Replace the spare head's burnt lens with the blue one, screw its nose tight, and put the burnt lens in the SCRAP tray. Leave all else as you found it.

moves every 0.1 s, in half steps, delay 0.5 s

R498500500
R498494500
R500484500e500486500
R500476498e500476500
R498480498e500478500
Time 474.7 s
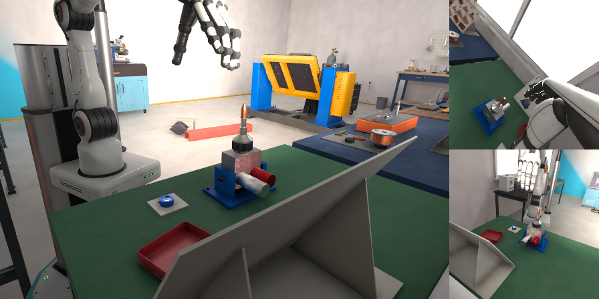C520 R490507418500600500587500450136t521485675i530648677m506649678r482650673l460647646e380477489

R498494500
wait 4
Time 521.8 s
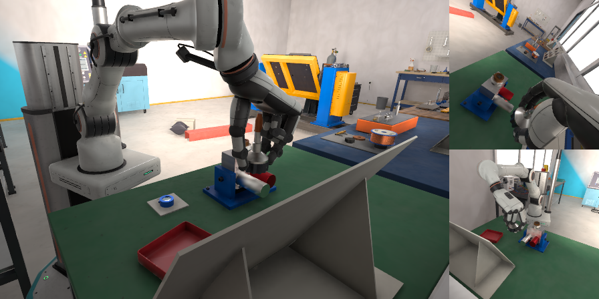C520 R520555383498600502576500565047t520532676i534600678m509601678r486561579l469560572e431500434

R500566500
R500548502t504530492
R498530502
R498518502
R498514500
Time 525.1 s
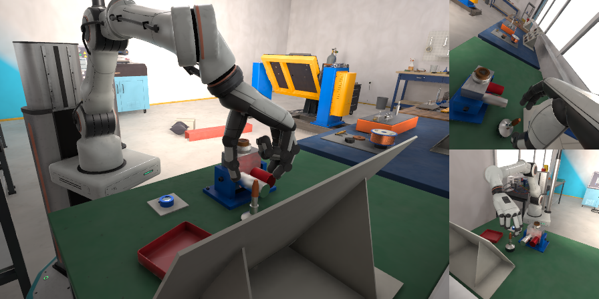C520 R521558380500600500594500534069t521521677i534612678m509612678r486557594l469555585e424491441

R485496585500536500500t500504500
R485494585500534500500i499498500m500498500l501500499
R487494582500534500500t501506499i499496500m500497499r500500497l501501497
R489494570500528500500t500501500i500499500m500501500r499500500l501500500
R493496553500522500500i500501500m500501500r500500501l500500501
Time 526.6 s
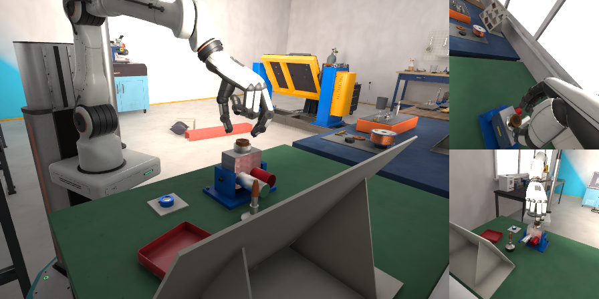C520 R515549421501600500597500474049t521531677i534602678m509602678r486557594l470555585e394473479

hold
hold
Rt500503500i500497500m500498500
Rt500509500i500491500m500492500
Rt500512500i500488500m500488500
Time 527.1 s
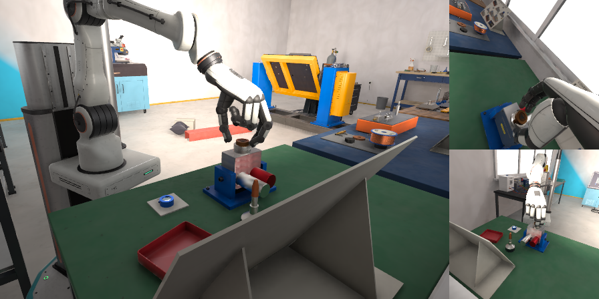C520 R515557422500600500597500474049t521531677i534602678m509602678r486557594l470555585e394473479

Rt500511500i500488500m500488500
Rt500499500i500499500m500499500
Rt500500499i499500499m500498498r500500498l500500499
Rt501506497i499498498m500497497r500500496l501500496
Rt501510497i499495498m500494497r500500496l501501496
Rr500500496l501501496
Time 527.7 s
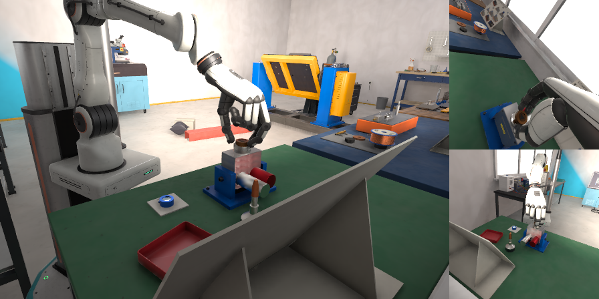C520 R515557422501600500597499474036t521539677i534595678m509597678r486557594l470555585e394473479

Rt501507499i499493499m500492498r500500496l501501496
Rr500500496
Rr499501496l500501497
Rr499501496l500501497
Rr499501496l500501497
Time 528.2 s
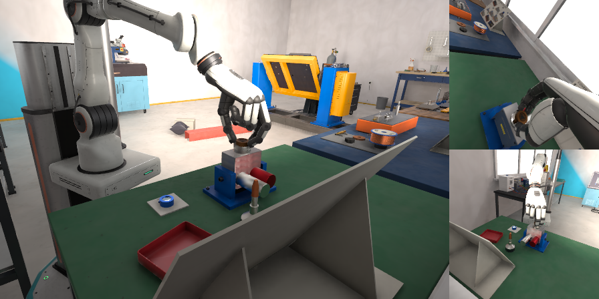C520 R515557422501600500597499474029t521544675i533593678m509597678r486557590l470556581e394473479

Rr500501496l500501497
Rl500501497
R496496503
R496490503r500502498l500501499
R496484501
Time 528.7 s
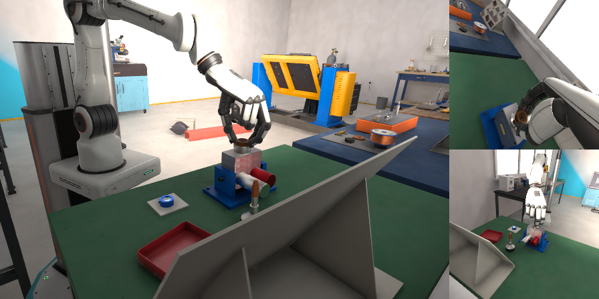C520 R515557422501600500597499474029t521544676i533593678m509596679r486558584l470558576e394473479

R494478499
R493466491500498500500i499493498r499501499
R489460479500496500500t501506499i500495499m500497499r499501499
R476470455500490500500t501507499
R465490432500484502500t501508498
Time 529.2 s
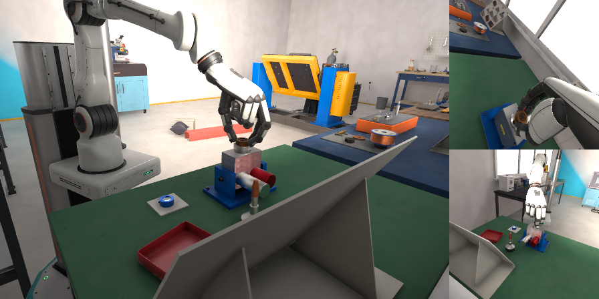C520 R515556422501600500597500474028t521544676i533593678m509595678r486560580l469559573e394473479

R457506419500482502500
R454516411500480500500t501509498i499495499m500496499
R454526411500478500500t501510497i499494498
R456536415500478500500t501511497i499493498
R457542419500480502500t502512497m500495498
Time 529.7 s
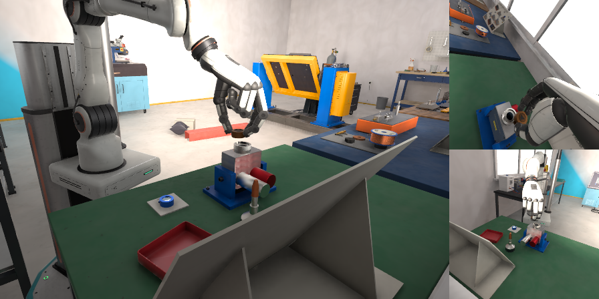C520 R511548415501600500598499479028t521542676i534591678m509593678r485561579l469560572e394473479

R457546419500480502500i499493498
R459550421500478500500
R459552423500478500500
R457552421498480502500
R459550423498480502500
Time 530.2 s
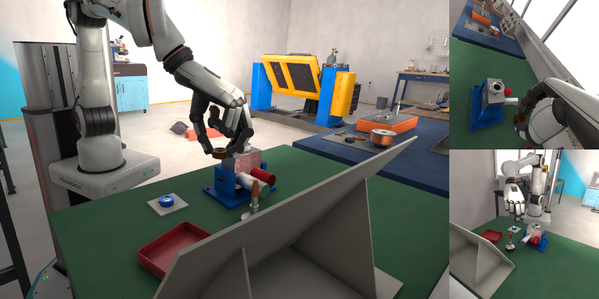C520 R499555392501600500600499499028t521543676i534591678m509593678r485561579l469560572e401475468

R462546426500480500500
R462546428500480500500
R468538442498484500500
R476528459498490502500
R487512481
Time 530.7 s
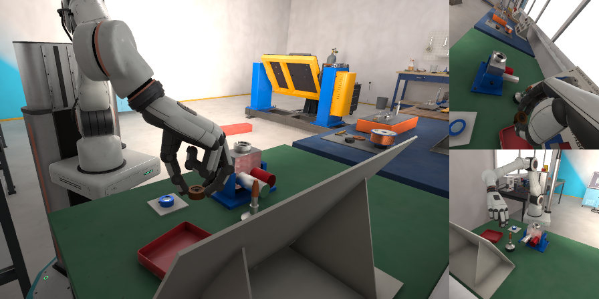C520 R489568372500600501598500518027t522543676i534591678m509593678r485561579l469560572e408481449

R496502497500498500500t501510498m499496500
Rt502511497m499496499
R500498502498500500500t501508499i499495499m500497500
R500498502t501508498m500497499
hold
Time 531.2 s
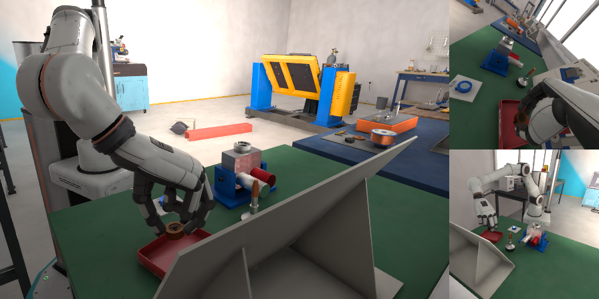C520 R480579354500600501594500534027t522543676i534591678m509593678r485561579l469560572e411492431

hold
hold
R499496504
R501496504
R501496504
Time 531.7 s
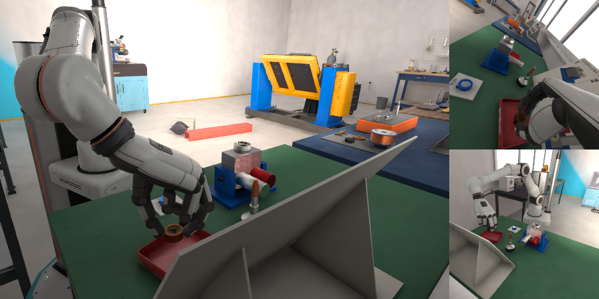C520 R480579354500600500594500534028t522542676i534591678m509593678r485561579l469560572e411493431

hold
hold
R500516502
R500534502
R500540502
R500534502
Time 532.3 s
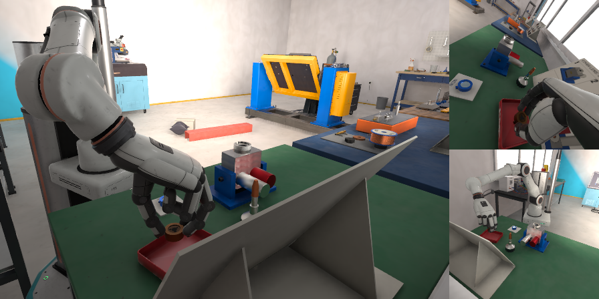C520 R481579354500600500594500534028t522542676i534591678m509593678r485561579l469560572e411493431

R498524502
R498516502
R498510502t501510498i499493498
R498510502t501508498i499494498
R500506502
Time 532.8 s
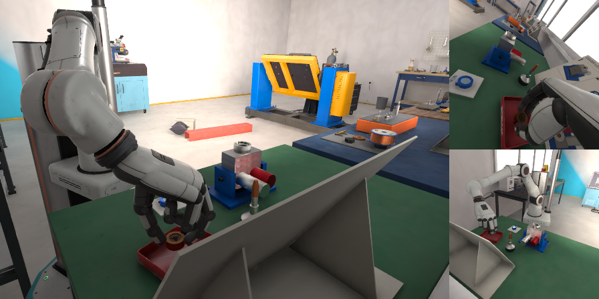C520 R481585354500600500594500534028t522542676i534591678m509593678r485561579l469560572e412494430

hold
Rt501509498
R498500502t502511498i499494499
Rt501509498i499495499
Rt500503500i500498500m500499500
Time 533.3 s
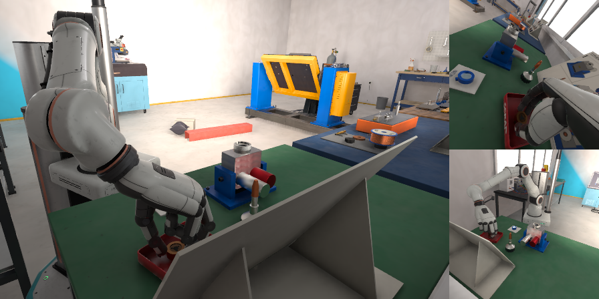C520 R481590355500600500594500534028t522542676i534591678m509593678r485561579l469560572e412495429

Rt500499500i500500499m500501500
Rt500498500i500501500
Rt500498500i500502500m500502500
Rt500498500i500503500m500503500
Rt500497500i500503500m500504500
Ri500503500r500499502l500499502
Rt500497500m500501500l500500504
Rr500497509l500498505
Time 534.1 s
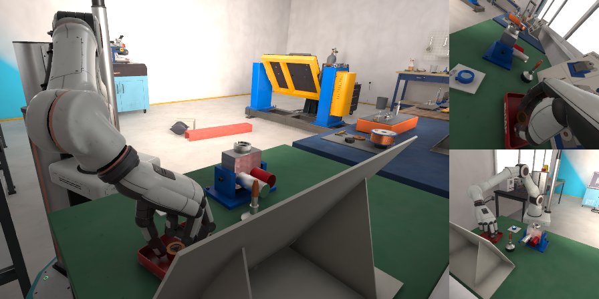C520 R481591355500600500594500534030t522541677i534592678m509594678r485561579l469560572e412495429

R498494502i499501500r500498506l502497508
R498480502r500499504
R498464502t500497500i500503500m500502500r500500503l501500504
R497448506t500494500i500505500m500505500r500500503l500500503
R494444517t500495500
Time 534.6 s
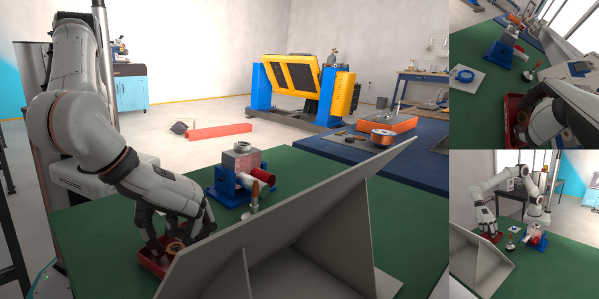C520 R481591355500600500594500534038t521537676i534596678m509598678r486560581l468559574e412495429

R487460542i500503500r500500503
R481486569r500500503l501499501
R475500588r500500503
R470504595r500499502
R471506597
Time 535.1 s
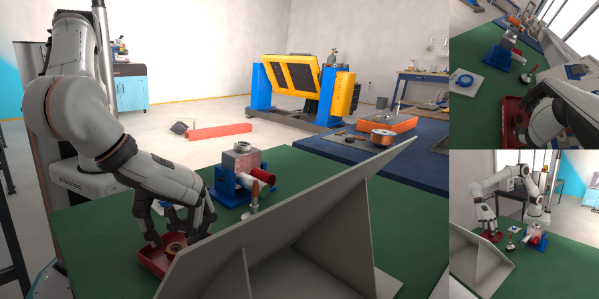C520 R481584355500600500594500534044t521534676i534599678m509599678r486558589l469557582e411493431

R471508597
R470508595502500502500
R473506588
R479504571
R485504550
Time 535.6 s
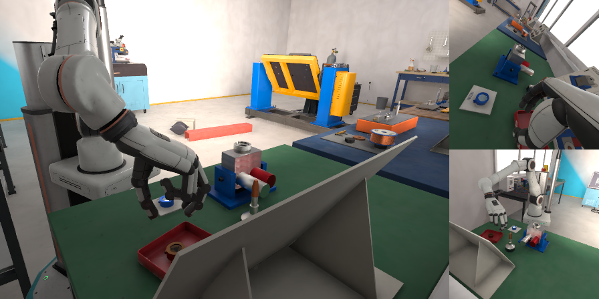C520 R475580373501600499594500534050t521531676i534602678m509602678r486557593l470555584e405482447

R492502527
hold
hold
hold
hold
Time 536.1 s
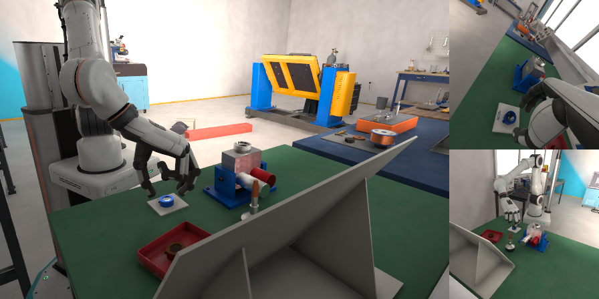C520 R468582397500600499594500534050t521531676i534602678m509602678r486557594l470555584e397475466

hold
hold
hold
hold
R498518498t500502500i500499500m500498499
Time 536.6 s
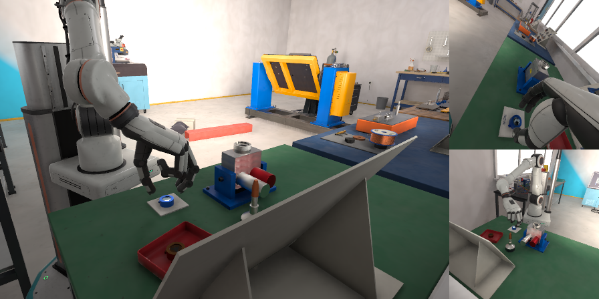C520 R467582401500600500594500534050t521531676i534602678m509602678r486557594l470555584e396474468

R498536498t500506500i500497500m500496499r500501498l500501498
R498538498t500501500i500499500m500499500r500501500l501500500
R498526500r500500501
R498514502
Rl500500501
hold
Rt500502500i500497500m500497500
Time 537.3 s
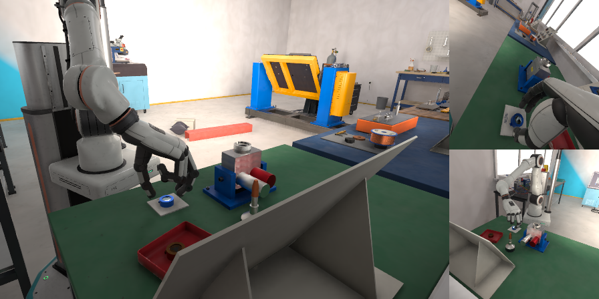C520 R467587400500600500594500534046t521533676i534601678m509601678r486557593l470555584e397475466

Rt500508500i500491500m500491500
Rt500511500i500488500m500488500
Rt500511500i500488500m500488500
Rt500509500i500494500m500494500
Rt500502499i499499499m500499499r500500499l500500499
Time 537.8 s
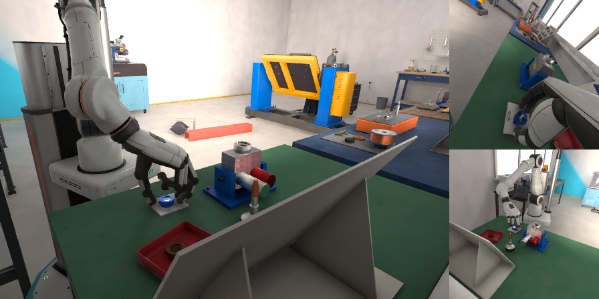C520 R467590400500600500594500534047t521532676i534601678m509601678r486557594l470555585e398475464

Rt501506498i499498499m500498498r500501497l500501497
Rt501510496i499496498m500495497r500500496l501501496
Rt501511497r500500496
Rt501512497i499493498m500493497r500500496l501501496
Rm500493498r500500496
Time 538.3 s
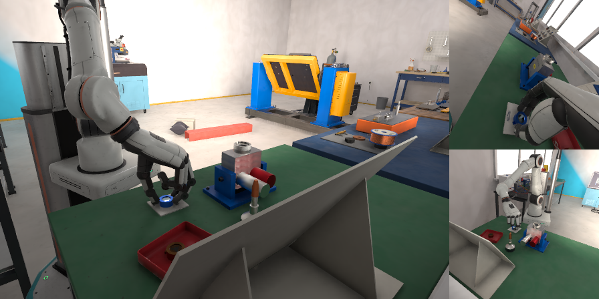C520 R467590400500600500594500534028t521540677i534590679m509590679r486557594l470555585e398475465

Rr500501496l501501497
Rr500501496l500501497
R500494500
R502474502r500501496l500501497
R507452505500502500500
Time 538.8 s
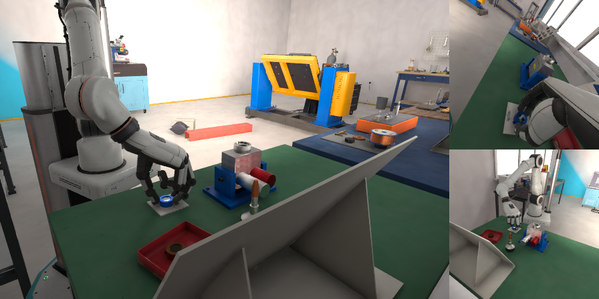C520 R467590400500600500594500534028t521541676i534590678m509590678r486557590l470556581e398475464

R522442513500510500500r500501496l500501497
R541438521500518500500
R558432527500524500500r499502498l500501498
R568426529500526500500
R571422533500528498500
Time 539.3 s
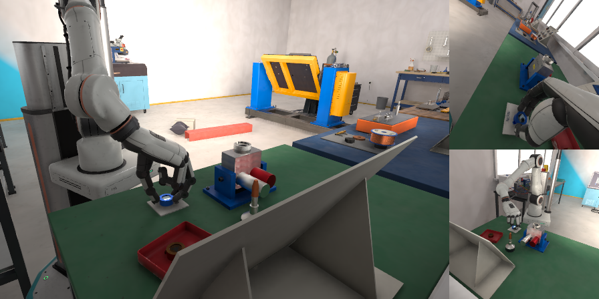C520 R467589400500600500594500534028t521541676i534590678m509590678r486558584l469558576e397475465

R571422533500528498500
R571422533500528498500
R573424533499530496500
R579436536499530496500
R584454539500528498500
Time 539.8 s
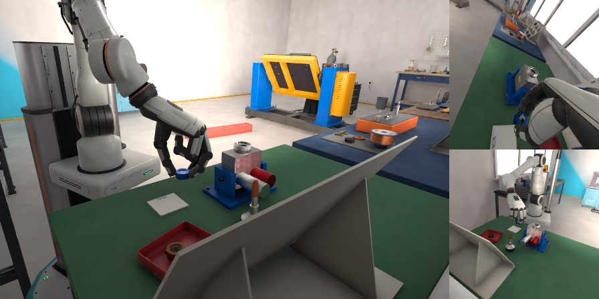C520 R480571406499600500598501517028t521541676i534590678m509590678r486560580l469560572e393473476

R584474537500524498500
R571494533497520496500
R545518520497512496500
R519532510500504498500
R504524501
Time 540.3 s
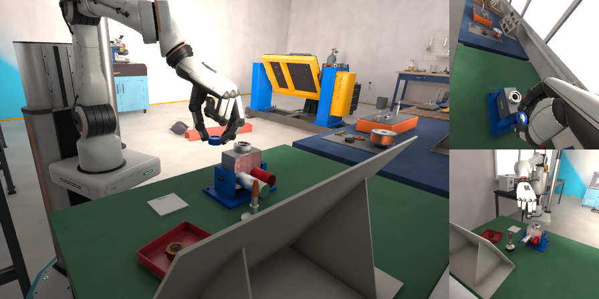C520 R500551415499600501599501490028t521541676i534590678m509590678r486560580l469560572e391473481

R498508500
R496500501500500498500
hold
R498500498
R498506498
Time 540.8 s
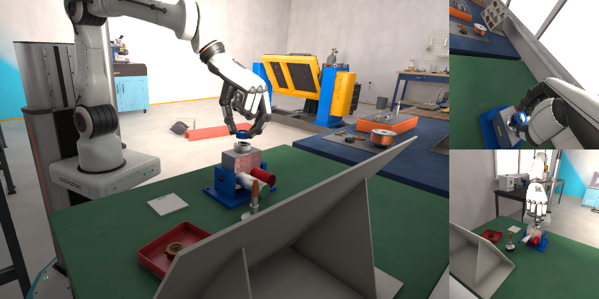C520 R516552422499600500597501474028t521541676i534590678m509590678r486560580l469560572e395473479

R496510497500498500500
R496510499
R498506500
R498506500
R498506500
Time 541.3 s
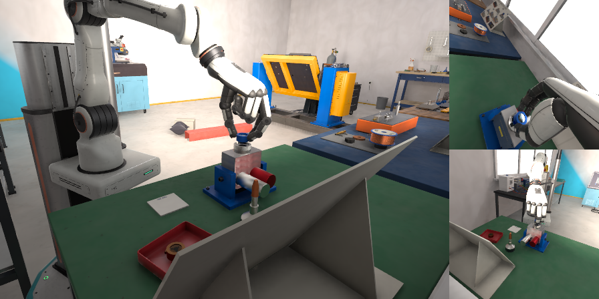C520 R516553422500600500597500475028t521541676i534590678m509590678r486560580l469560572e395473479

R498508500
R498506500
R498506500
hold
hold
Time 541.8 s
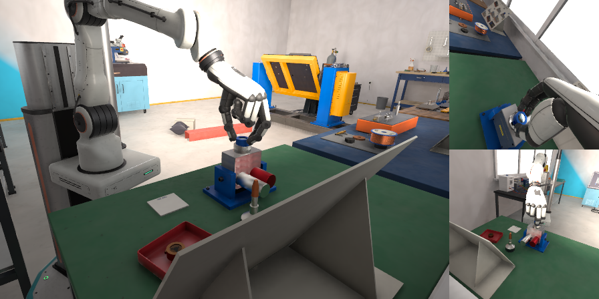C520 R516555421500600500597500475028t521541676i534590678m509590678r486560580l469560572e395473478

Rt500506499i500497499m500497499
Rt500501500i500501500m500500501
Rt500499500m500501500
Rt500499499i500502500m500502500
Rt500499499i500502500m500503500
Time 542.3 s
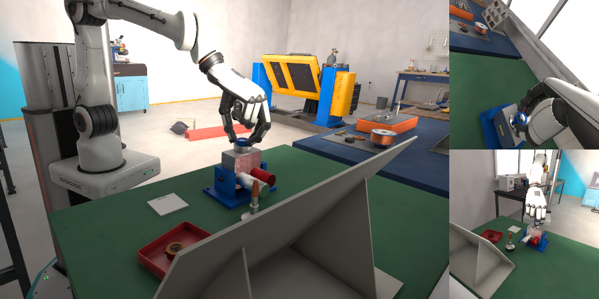C520 R516556421500600500597500475027t521540676i534589678m509589678r486560580l469560572e396473478

Rt500498500i500503500m500504501
Rt500494500i500507500m500511501r500500504l501497503
Ri500507500m500512501r500498505l500498504
Rt500498500m500513502r500496506l501497508
Rm500504501r500498508l500499505
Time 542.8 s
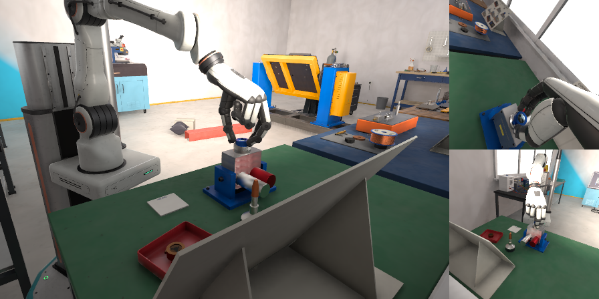C520 R516556421501600500597499475030t521538677i534591678m509590677r486560580l469560572e395473478

Rm500498500r500500506
Rr500500506l501500502
Rm500497500r500500503l501500502
Rr500500503l501500502
Rl500500503
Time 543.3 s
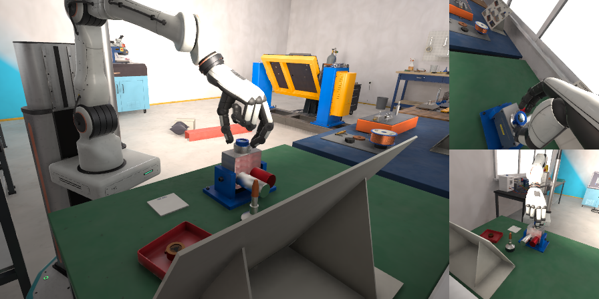C520 R516557421500600500597500475045t521532676i534598678m509600677r486559584l469557576e396473478

R498486500t500494500i500506500m500506500r500500501
R498466500t500488500i500512500m500512500
R500460486500494500500t500486500i500514500m500514500l501499501
R503472459500484500500t500490500m500510500
R507492434500476500500
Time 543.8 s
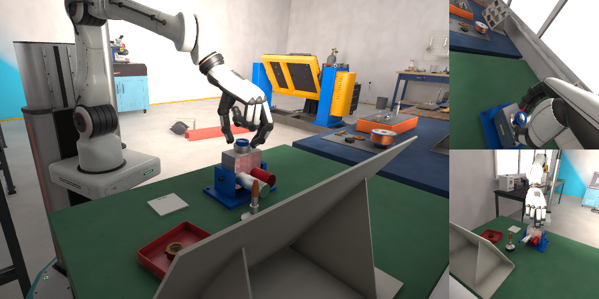C520 R516557421500600500597500475044t521534676i534599678m509599678r486557593l469556582e396473478

R509508418500468500500
R510516410502464500500
R510516406502464500500
R510516406500464500500
R510516410500464500500
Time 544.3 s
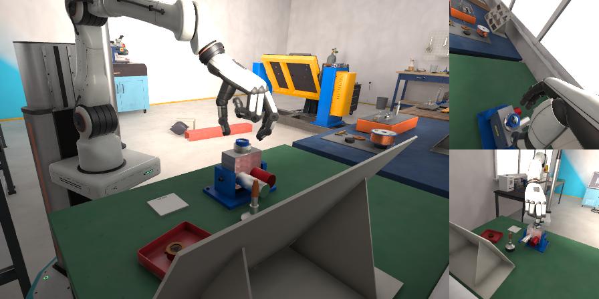C520 R516550418500600500598500481071t521520676i534613678m509613678r486557594l470555584e397473477

R508516420500468498500
R505512435500474498500
R504506457500482500500
R502502482
hold
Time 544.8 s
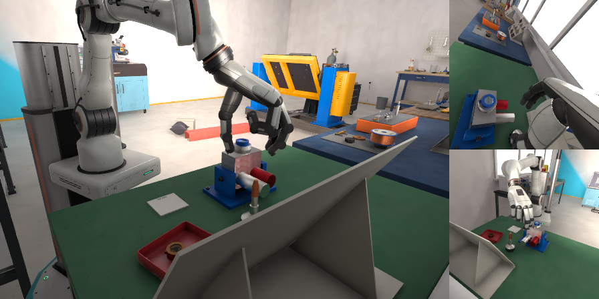C520 R519554394500600500599500514074t521519676i534614678m509615678r486557594l470555585e414480457

hold
hold
R498522500t500503500i500499500m500499500
R498546498t500507500i499497500m500497499r500500498l500501498
R498568498t500503500i500499500m500499500r500500499l501500500
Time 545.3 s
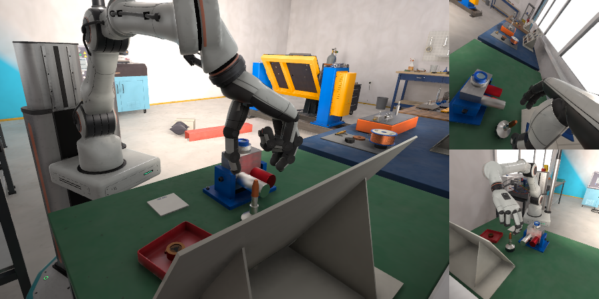C520 R521557379500600501594500535074t521519676i534614678m509615678r486557594l470555585e424492441

R497578496t500505500i500497500m500497500r500500498l500500499
R496584499t500498500i501500500m500499500r500500501l500500501
R496580501i500499500m500499500l500500501
R498570502i500501500
R498558502t500498500
